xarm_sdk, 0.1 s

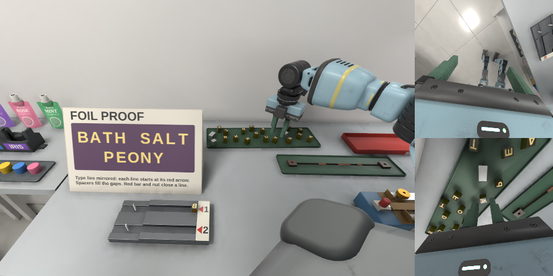R 463 -610 855, 0 1 -100, -98 -18 -1, 26. L 381 209 1106, -1 0 -100, 0 -100 0, 110. Base. Head -40 38. Camera 201 -56 1258, 60 -51 -61, -65 -76 0
right.set_servo_cartesian([463.3, -610.1, 854.6, -179.7, 0.7, -79.4])
right.set_gripper_position(199)
left.set_servo_cartesian([380.5, 208.8, 1106.2, -179.9, 0.4, 0.1])
left.set_gripper_position(850)
base.move(0.0, 0.0, 0.0)
head.move(-40.2, 37.8)

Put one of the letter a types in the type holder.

right.set_servo_cartesian([465.1, -612.6, 853.0, -179.4, 0.3, -80.5])
left.set_servo_cartesian([380.3, 209.0, 1106.2, -179.9, 0.4, 0.1])
base.move(-0.3, 0.0, 0.0)
head.move(-40.1, 37.8)
